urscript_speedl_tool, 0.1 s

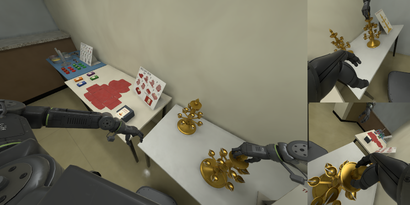R 419 540 152, 2 100 -1, -87 2 50, 34, tips 12 16 104, 20 62 105, 6 63 105, -8 34 55, -18 33 49. L -102 559 239, 13 94 -32, -93 0 -37, 50, tips 13 -8 105, 20 -70 105, 5 -71 105, -8 -34 55, -18 -33 50. Base. Camera 1583, 0 72 70, 100 0 0

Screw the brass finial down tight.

speedl(in_tool([0.003, -0.001, -0.004, -0.02, 0.00, -1.75]), a=5) # right
rq_move(147) # right
set_thumb([0.000, 0.000, 0.000]) # right
set_index([0.000, 0.000, 0.000]) # right
set_middle([0.000, 0.000, 0.000]) # right
set_ring([0.000, 0.000, 0.000]) # right
set_little([0.000, 0.000, 0.000]) # right
speedl(in_tool([0.000, 0.000, 0.000, 0.00, 0.00, 0.00]), a=5) # left
rq_move(97) # left
set_thumb([0.000, 0.000, 0.000]) # left
set_index([0.000, 0.000, 0.000]) # left
set_middle([0.000, 0.000, 0.000]) # left
set_ring([0.000, 0.000, 0.000]) # left
set_little([0.000, 0.000, 0.000]) # left
set_base([0.000, 0.000, 0.00])
